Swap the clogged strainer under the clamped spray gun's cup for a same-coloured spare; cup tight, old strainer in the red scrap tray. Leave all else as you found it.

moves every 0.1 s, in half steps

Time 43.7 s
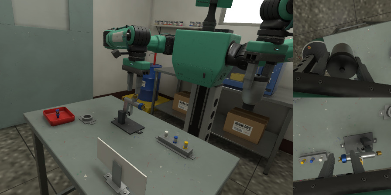C520 R493558416500600500427500569036e452510502 L582531370500600500408500461058e673482384

R605500472
R606504474
R605510475
R604518473
R599532473
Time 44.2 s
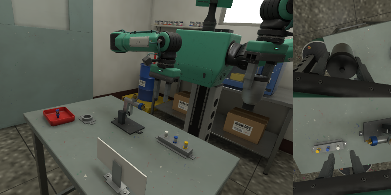C520 R520561408500600500427500568036e465512485 L582531370500600500408500461058e673482384

R592546477e555520447
R581566481
R566580482
R544590489
R527588495
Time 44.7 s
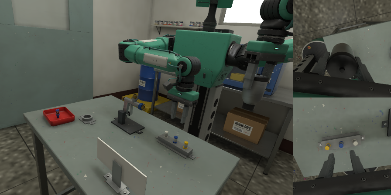C520 R538582403500600501427500569036e478521474 L582531370500600500408500461058e673482384

R512568498
R505544502
R501520502
hold
hold
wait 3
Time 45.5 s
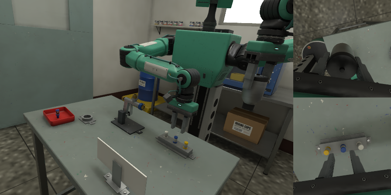C520 R539590403500600500427500568036e479528474 L582531370500600500408500461058e673482384

R497498504
Re500496500
hold
hold
hold
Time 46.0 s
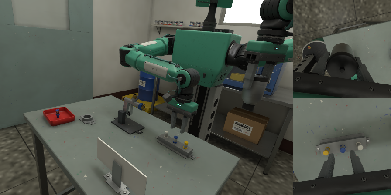C520 R539590403500600500427500568036e479527474 L582531370500600500408500461058e673482384

R503510505500500500496
R502526508
R502546508
R500556504
R500546504
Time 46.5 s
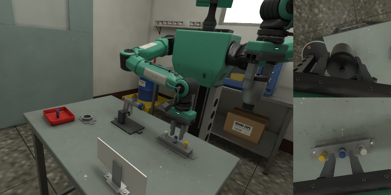C520 R539600404500600501427500568032e480532475 L582531370500600500408500461058e673482384

R500528504
hold
R499502503
hold
R501498502500500500478
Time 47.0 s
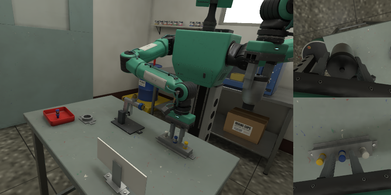C520 R539603404500600500427500568031e480534475 L582531370500600500408500461058e673482384

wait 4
R499498503500500500495
hold
hold
R499486503e499490498
R499470503e498482496
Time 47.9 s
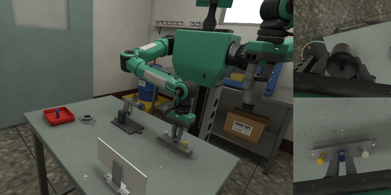C520 R539601404500600500427500568014e480534475 L582531370500600500408500461058e673482384

R500450504e495472496
R500436504e494466497
R498412505e490456499
R495396507e490448499
R489390513e486446503
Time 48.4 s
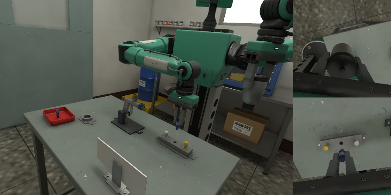C520 R538580405500600500427500568014e478523475 L582531370500600500408500461058e673482384

R480392518e479448512
R468396524e470450521
R456406531e464452526
R437422544e454458541
R426440552
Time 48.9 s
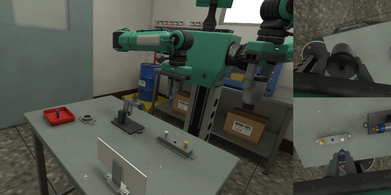C520 R527557412500600500427500568014e469510482 L582531370500600500408500461058e673482384

R416466560
R409484563 L499496503
R408498564
R408500564
R412504560e452504579
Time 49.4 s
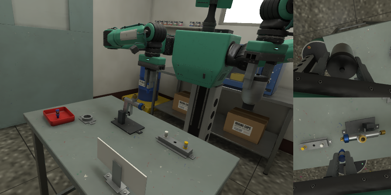C520 R503554428500600500427500568014e452510502 L581531370500600500408500461058e673482384

R419510556e458502578
R441512542e472510557
R463512527e483514535
R484506513e493506516
R496502505
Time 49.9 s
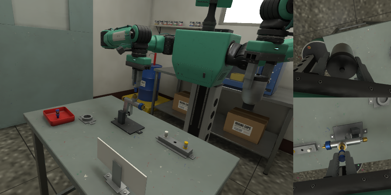C520 R491557436500600500427500568014e445511515 L582531370500600500408500461058e673482384

hold
hold
hold
R499502503
R499506503
R499510503
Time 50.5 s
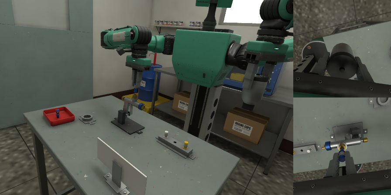C520 R491558435500600500427500568014e445512515 L582531370500600500408500461058e673482384

R499510503
R500510504
R500510504
R500510504
R499510503
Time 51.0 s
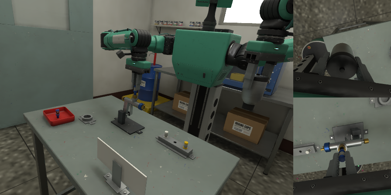C520 R491561435500600500427500568014e445513515 L582531370500600500408500461058e673482384

R501510502
R501510502
R501508502
R499508503
R499508503
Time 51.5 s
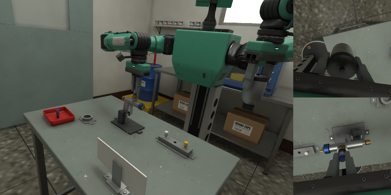C520 R491564435500600501427500568014e445515515 L582531370500600500408500461058e673482384

R500506504
R500502504
R499502503
hold
hold
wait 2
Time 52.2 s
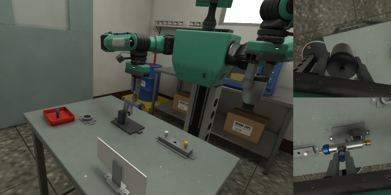C520 R491565435500600500427500568014e445516516 L582531370500600500408500461058e673482384

R502500504500500500522 L488498511
R502496504 L473498522
R499486503 L452496538
R497470504 L435496552
R492446511 L422496561e423456488
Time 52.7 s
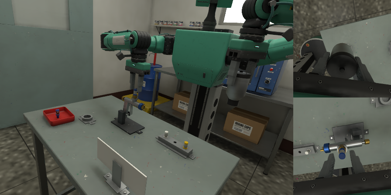C520 R491561435500600501427500568036e445514515 L570531378500600500408500461058e665477381

R484430525 L415498565e413452491
R466442551 L413496566e408454494
R450466571 L413496566e404462496
R439484584 L413496566e402466499
R437492585 L413498566e399468503
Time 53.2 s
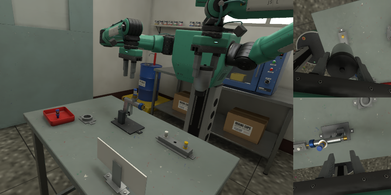C520 R480550451500600500427500568036e440509530 L547531395500600500408500461058e641466380

R437496585 L415498565e397472508
R438498586500500500500 L414498563e398476513
R440498586 L416498562e398482517
R439496584 L417496564e398484522
R439498584 L417498564e400488525
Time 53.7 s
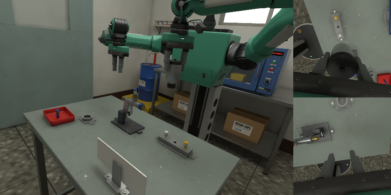C520 R463550473500600500427500568036e438510558 L524530411500600500408500461058e615459385

R439496584 L414498563e398492531
R443496579 L416498562e400498534
R450496571 L417500561e403500539
R464498554 L418504563e404506541
R477498533 L421508559e409510543
